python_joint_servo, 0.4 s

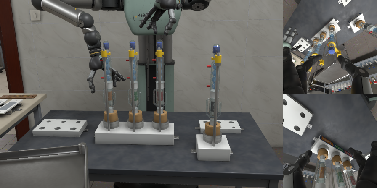R joints 98 62 -118 132 -56 -15 22, 408 -218 204, 16 20 -97, -67 74 5, 99, tips 0 -59 145, 23 102 129, 0 58 147, -23 102 129. L joints 127 29 -104 111 -69 23 42, 513 55 473, 18 -19 -96, 69 73 -2, 41, tips 0 30 145, 23 -100 132, 0 -29 147, -23 -98 132. Torso joints 793. Base. Camera 1784 99 611, -95 -10 -31, -9 100 -3
right.servo_j([1.708, 1.078, -2.067, 2.300, -0.984, -0.259, 0.379])
right.gripper.move(0.099)
right.move_thumb(0.000, -0.059, 0.145)
right.move_index(0.023, 0.102, 0.129)
right.move_middle(0.000, 0.058, 0.147)
right.move_ring(-0.023, 0.102, 0.129)
left.servo_j([2.223, 0.507, -1.822, 1.929, -1.205, 0.397, 0.740])
left.gripper.move(0.041)
left.move_thumb(0.000, 0.030, 0.145)
left.move_index(0.023, -0.100, 0.132)
left.move_middle(0.000, -0.029, 0.147)
left.move_ring(-0.023, -0.098, 0.132)
torso.move(0.793)
base.move(0.000, 0.000, 0.000)

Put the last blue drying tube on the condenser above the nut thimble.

right.servo_j([1.706, 1.076, -2.067, 2.298, -0.982, -0.259, 0.377])
right.gripper.move(0.100)
left.servo_j([2.340, 0.553, -1.841, 2.119, -1.236, 0.460, 1.108])
left.gripper.move(0.074)
left.move_thumb(0.000, 0.048, 0.145)
left.move_index(0.023, -0.102, 0.129)
left.move_middle(0.000, -0.047, 0.147)
left.move_ring(-0.023, -0.102, 0.130)
